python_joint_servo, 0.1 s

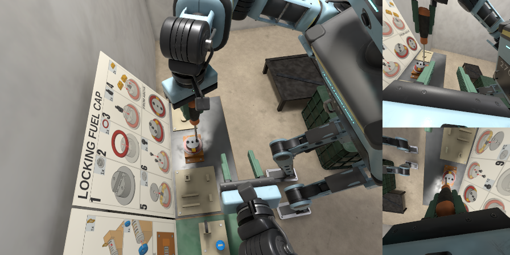R joints 145 8 -87 70 -72 102 -49, 549 -9 206, 0 0 -100, 91 41 0, 29. L joints 82 54 -36 118 -54 57 -45, 460 117 171, -1 -97 -25, -100 1 1, 54. Torso joints 290. Base. Camera 558 311 649, 0 -53 -85, -99 11 -7
right.servo_j([2.531, 0.134, -1.521, 1.220, -1.264, 1.779, -0.862])
right.gripper.move(0.029)
left.servo_j([1.432, 0.944, -0.631, 2.051, -0.947, 0.993, -0.791])
left.gripper.move(0.054)
torso.move(0.290)
base.move(0.000, 0.000, 0.000)

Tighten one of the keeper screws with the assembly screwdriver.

right.servo_j([2.503, 0.128, -1.476, 1.211, -1.303, 1.808, -1.325])
right.gripper.move(0.000)
